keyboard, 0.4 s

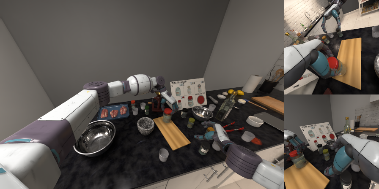R 379 509 402, -31 71 63, 72 -26 64, 88, tips 21 4 153, 30 112 155, 5 112 154. L 213 516 608, 1 100 -1, -85 1 53, 54, tips 23 -22 153, 30 -95 155, 6 -98 154. Base. Camera 1554, 0 51 86, 100 0 0

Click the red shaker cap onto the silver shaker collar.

L> x13 thumb -2 37 10 index 2 -25 5 middle 1 -14 3
